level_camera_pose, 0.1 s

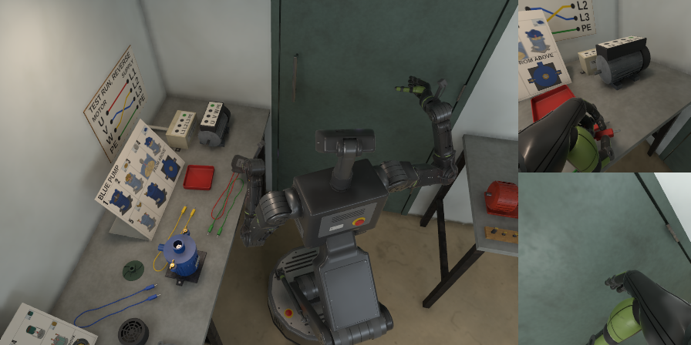R 554 1038 1224, -72 17 67, 69 19 70, 96, tips 15 -12 123, 21 106 124, 4 106 125, -13 107 122, -28 104 102. L -101 1366 1088, 20 86 46, 91 1 -42, 1, tips 18 -35 106, 19 -58 107, 6 -45 62, -10 -43 56, -22 -42 50. Base. Camera 2220, -2 80 61, 100 3 0
R639759556428517567569519570096t500500500i500500500m500500500r500500500l500500500 L475841522520586546591501458001t500500500i500500500m500500500r500500500l500500500 B500500500

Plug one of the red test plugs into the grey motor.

R639753556 L475835522520586546591501458000t501491496i501509495m500501501
